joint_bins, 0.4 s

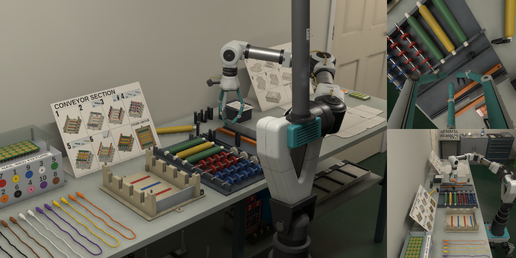R joints 109 54 -95 88 -82 95 -79, 572 -268 137, -1 1 -100, 40 -92 -1, 24, tips 0 -19 200, 16 9 200, -16 9 199. Torso joints 275. Base. Camera -959 1291 1033, 69 -61 -39, -66 -75 1

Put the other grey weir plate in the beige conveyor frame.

127 131 125 73 120 131 120 35 128 128 128 128 128 128 128 128 128 128 128 128 128
